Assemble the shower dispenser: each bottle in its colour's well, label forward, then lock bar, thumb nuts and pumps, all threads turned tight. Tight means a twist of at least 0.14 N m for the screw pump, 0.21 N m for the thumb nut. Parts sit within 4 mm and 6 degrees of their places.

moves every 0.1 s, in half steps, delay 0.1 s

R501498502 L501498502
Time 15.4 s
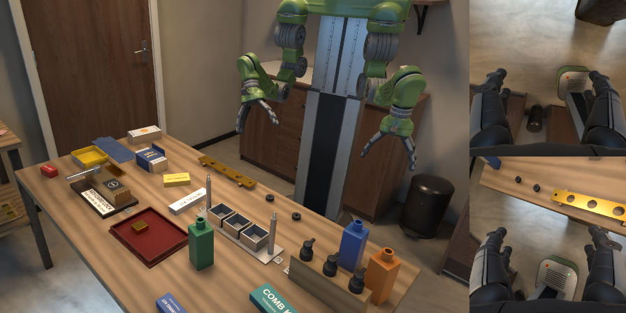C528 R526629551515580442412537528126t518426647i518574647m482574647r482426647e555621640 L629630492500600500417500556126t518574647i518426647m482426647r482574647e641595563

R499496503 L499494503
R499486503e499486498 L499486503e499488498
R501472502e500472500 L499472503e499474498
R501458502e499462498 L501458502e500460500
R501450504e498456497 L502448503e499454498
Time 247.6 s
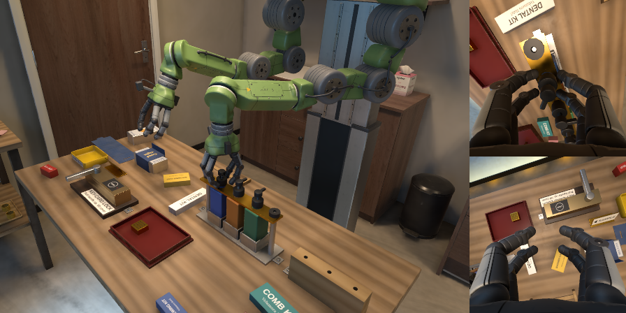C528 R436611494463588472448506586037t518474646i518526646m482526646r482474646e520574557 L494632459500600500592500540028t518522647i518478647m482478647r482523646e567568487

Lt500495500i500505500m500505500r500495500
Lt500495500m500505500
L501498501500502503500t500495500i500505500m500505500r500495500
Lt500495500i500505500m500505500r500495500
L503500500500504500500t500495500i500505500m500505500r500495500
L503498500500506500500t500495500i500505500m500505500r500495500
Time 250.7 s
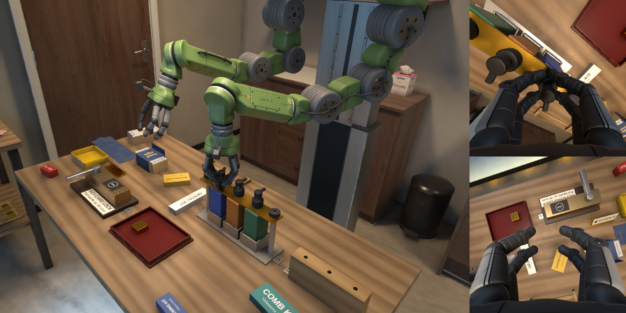C528 R436611494463588472448506586037t518474646i518526646m482526646r482474646e520574557 L494633459500600500402500518002t520508645i518490646m482491645r482510646e566583487

Lt499493497i500512495m500512495r500488495
hold
Lt499499498i500506497m500505497r500494497
Lt499510501i500493500m500492500r500507500
Lt499517501i500484501m500483501r500515501
L503496500500496500500t499517501i500483501m500482501r500516501
L504498501500484500500m500486501r500512501
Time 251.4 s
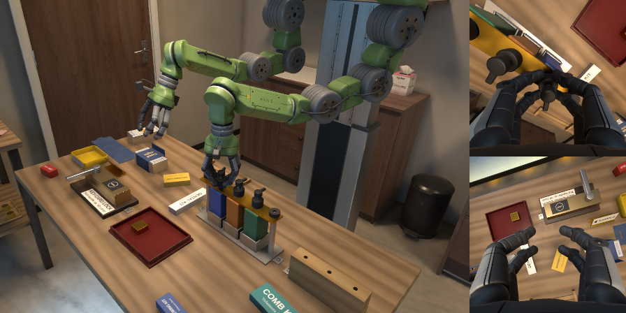C528 R436611494463588472448506586037t518474646i518526646m482526646r482474646e520574557 L494632459500600500401500517024t519521646i518481646m482481646r482519646e565582487

L504500501500468500500i500495500m500495500r500505500
L504500501500450500500t500501500i500499500
L501500501500434500500
L501498501500416500500t500499500
L503498500500402500500
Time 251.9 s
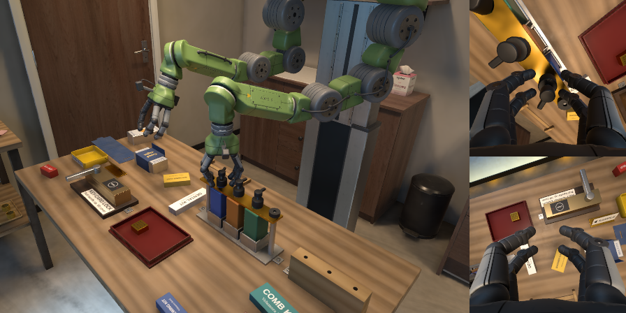C528 R436611494463588472448506586037t518474646i518526646m482526646r482474646e520574557 L494632459500600500402500481039t519528646i518473647m482472646r482527647e566581487

L503498500500394500500
L503498500500392500500
L504500501500394500500
L504500501500394500500
L503498500500394500500
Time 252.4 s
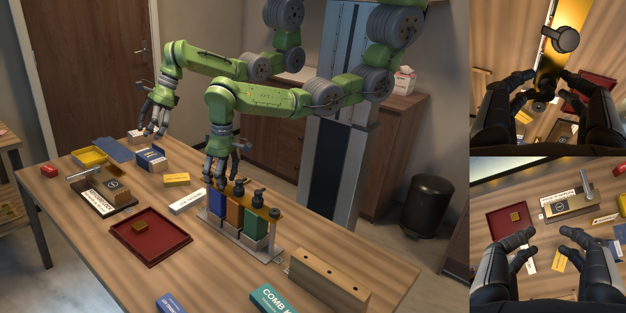C528 R436611494463588472448506586037t518474646i518526646m482526646r482474646e520574557 L494632459500600500460500408038t519527646i518473647m482472646r482527647e566577487

L503498500500394500500
L503498500500392500500
L501498499500396500500
L498498493500408500500
L496498487500424500500
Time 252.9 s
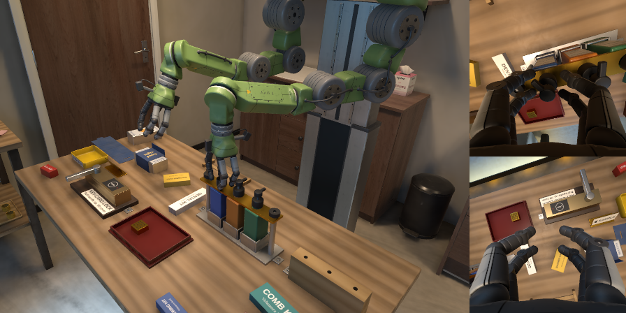C528 R436611494463588472448506586037t518474646i518526646m482526646r482474646e520574557 L494632459500600500555500417038t519527646i518473647m482472646r482527647e566572487

L494498483500442500500
L494498483500458500500
L497496489500476500500
L500498497
Le501528499
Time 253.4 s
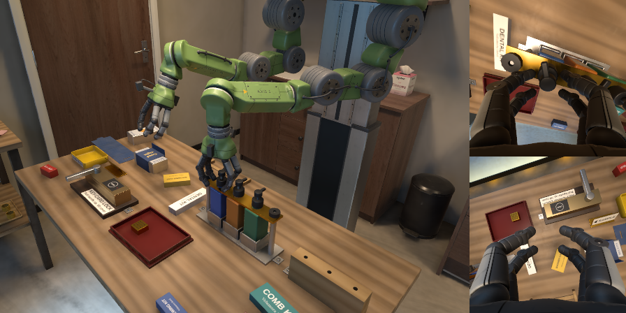C528 R436611494463588472448506586037t518474646i518526646m482526646r482474646e520574557 L492632455501600501589500454038t519527646i518473647m482472646r482527647e564568484

Le501528499
hold
hold
Lt500498500i500503500m500502500r500497500
Lt500492500i500509500m500508500r500492500
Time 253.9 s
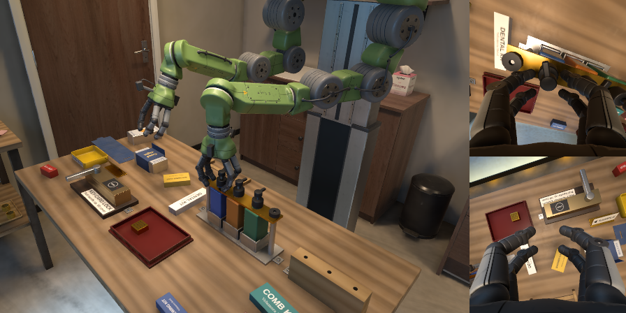C528 R436611494463588472448506586037t518474646i518526646m482526646r482474646e520574557 L492632455500600501589500453038t519527646i518473647m482473646r482527647e564571484

Lt500488500i500512500m500512500r500488500
L503498500500502500500t500489500i500511500m500512500r500489500
Lt500497498i500507497m500504498r500495498
Lt500489494i500521490m500513493r500487493
Lt500481490i500532483m500522487r500478487
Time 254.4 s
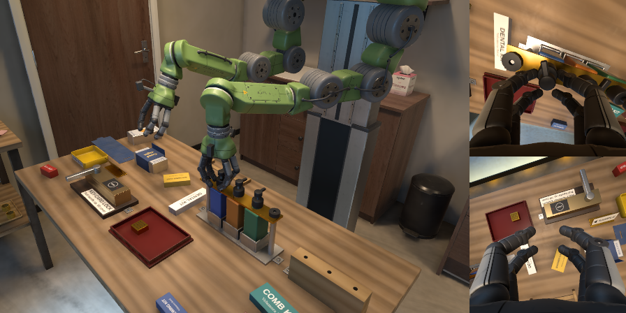C528 R436611494463588472448506586037t518474646i518526646m482526646r482474646e520574557 L492632455501600501588500453026t519522647i518479647m482487644r482513644e563571484

L503498500499502501500t500477490i500531485m500522489r500478489
L501496501499506501500t500475490i500533485m500516493
L503496503500512500500r500485493
L500496503501522501500
L499496504501532501500t500477490i500534484
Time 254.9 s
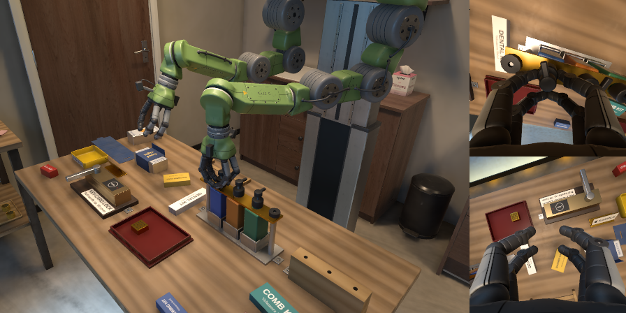C528 R436611494463588472448506586037t518474646i518526646m482526646r482474646e520574557 L492632455500600500585500447024t519520646i518479647m482495641r482505641e564571485

L499496504500536500500
L499498504500536500500
L500496506500536500500
L500496506500536500500
L500498506500536500500
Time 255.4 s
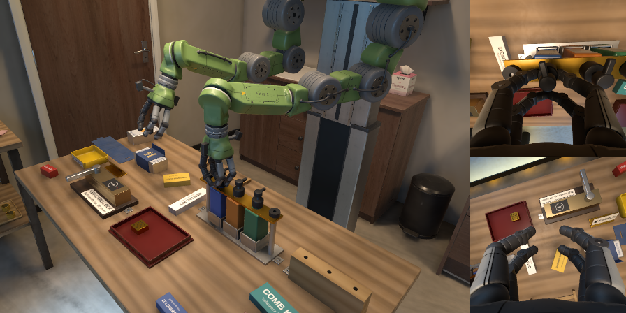C528 R436611494463588472448506586037t518474646i518526646m482526646r482474646e520574557 L491632456500600501560500420024t520520646i518479647m482495641r482505641e563572485

L500496506500536500500
L502496507500536500500
L502496507500534500500
L501496504500522500500
L503496503500510500500
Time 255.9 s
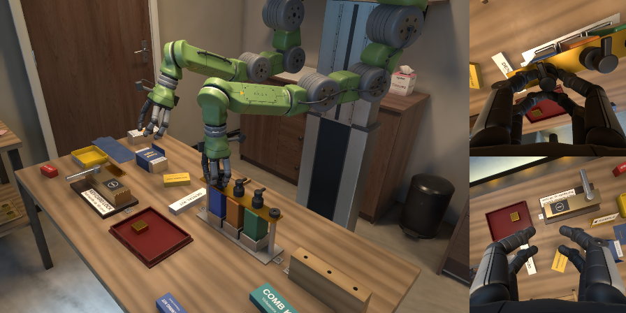C528 R436611494463588472448506586037t518474646i518526646m482526646r482474646e520574557 L490632457500600500537500407024t520520646i518479647m482495641r482505641e562573485

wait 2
Lt499482493i501526489m500511494r500488494
Lt499494498i500510497m500504498r500496498
Lt500501500i500499500m500499500r500501500
Lt500501500i500499500m500499500r500501500
Lt500501500i500498500m500499500r500501500
Lt500501500i500498500m500498500r500502500
Lt499505499i500495499m500492501r500508501
Lt499506499m500486503r500514503
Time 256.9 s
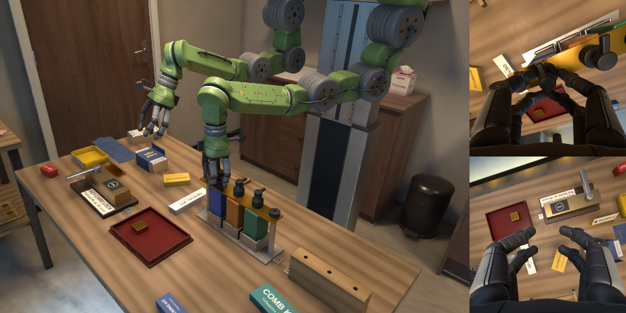C528 R436611494463588472448506586037t518474646i518526646m482526646r482474646e520574557 L490632458500600500534500406031t520523647i518476647m482492642r482508642e562573485

Lt499504500i500498500m500485504r500515504
Lt499500500m500489503r500511503
Lm500493502r500507502
Lt499499500m500496501r500504501
hold
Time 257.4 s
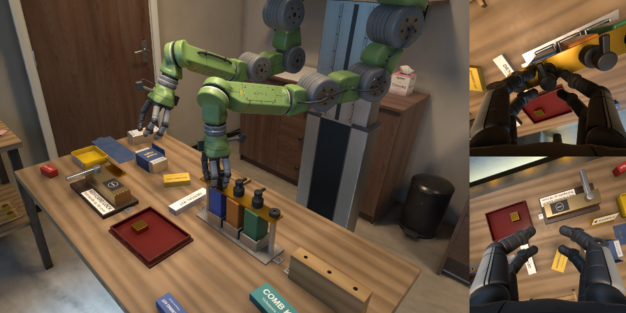C528 R436611494463588472448506586037t518474646i518526646m482526646r482474646e520574557 L490632458501600500534500406038t518527646i518473647m482474646r482526646e562573485

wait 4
L503500500
hold
hold
Le501508499
L504498501
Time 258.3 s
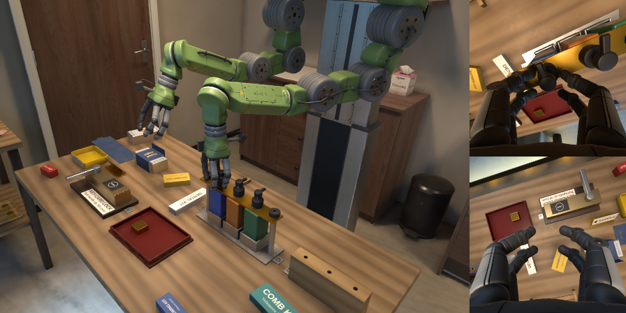C528 R436611494463588472448506586037t518474646i518526646m482526646r482474646e520574557 L490632458501600500534500406038t518527646i518473647m482474646r482526646e562573485

hold
L503494500t500503500i500497500m500496500r500504500
L503476500t500509500i500491500m500491500r500509500
L504454499499500501500t500511500i500489500m500489500r500511500
L510428498499500504500
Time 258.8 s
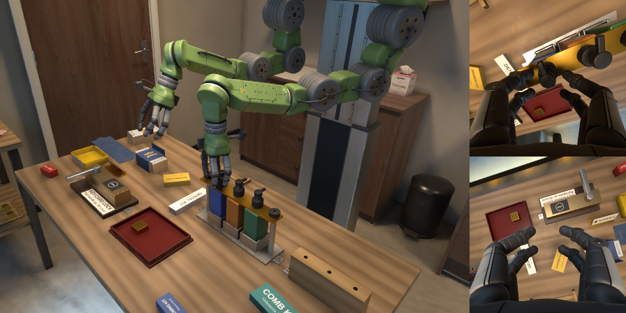C528 R436611494463588472448506586037t518474646i518526646m482526646r482474646e520574557 L490627457500600500534500406052t518535646i518466647m482467646r482533646e562572485

L518406496496500507500
L544402484489500520500
L572410472483500531500
L589422469479500536500
L587434468479500536500
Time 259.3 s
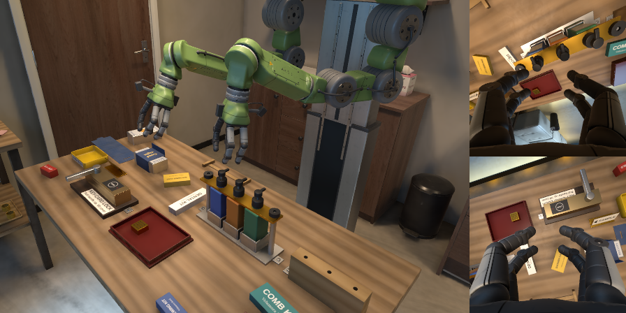C528 R436611494463588472448506585037t518474646i518526646m482526646r482474646e520574557 L502604452478597488535496406060t518538646i518462647m482462646r482538646e581573490

L570452474483500529500
L546468481488500519500
L522484488493500510500
hold
L501500501
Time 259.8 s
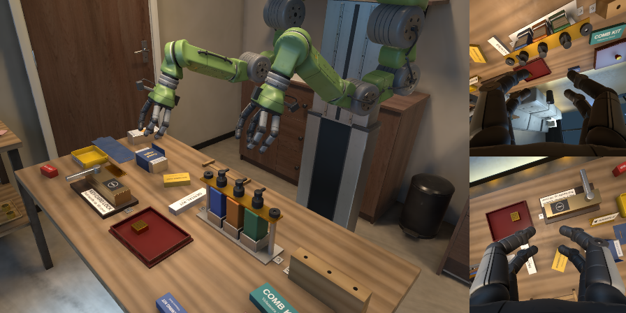C528 R436611494463588472448506586037t518474646i518526646m482526646r482474646e520574557 L513596447462590479535493407060t518538646i518462647m482462646r482538646e594579493

hold
hold
Le489510494
hold
hold
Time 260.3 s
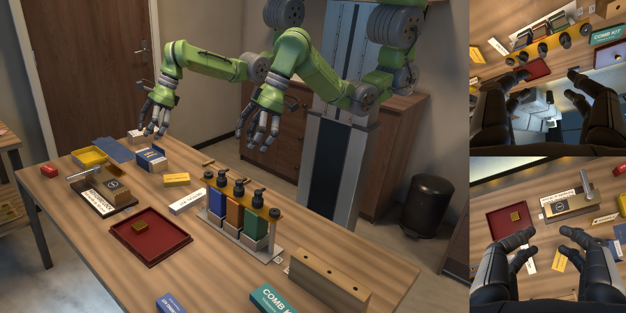C528 R436611494463588472448506586037t518474646i518526646m482526646r482474646e520574557 L513596448463590479535493407060t518538646i518462647m482462646r482538646e593579493

hold
hold
hold
hold
hold
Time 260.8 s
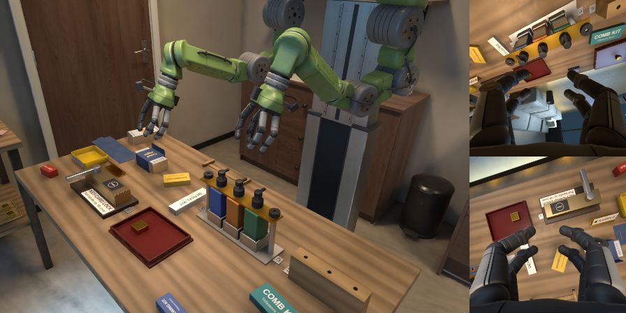C528 R436611494463588472448506586037t518474646i518526646m482526646r482474646e520574557 L513596447463591479535493407060t518538646i518462647m482462646r482538646e593580493

hold
hold
hold
hold
hold
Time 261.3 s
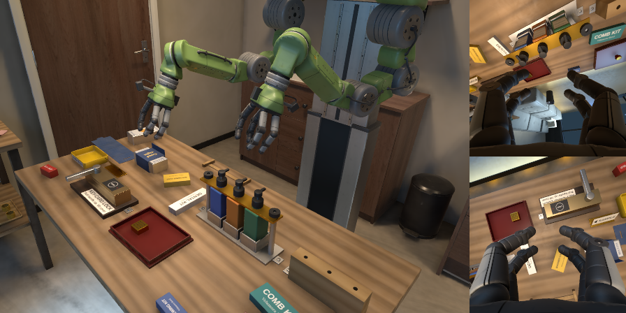C528 R436611494463588472448506586037t518474646i518526646m482526646r482474646e520574557 L513596447463591479535493407060t518538646i518462647m482462646r482538646e593580493

done
